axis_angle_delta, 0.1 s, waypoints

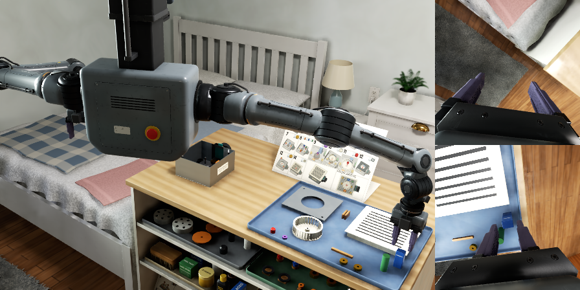R 8 -831 95, 0 0 -100, -43 -90 0, 40. L 331 401 182, 1 0 -100, 0 -100 0, 94. Base. Camera -1273 -488 1004, 88 18 -44, 20 -98 2

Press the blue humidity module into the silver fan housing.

right position: 0.0 0.0 -0.6; rotation: -0.81 0.58 0.07 0.2
left position: 0.0 0.0 0.0; rotation: 0.27 -0.58 0.77 0.2
base: 0.0 0.0 0.0
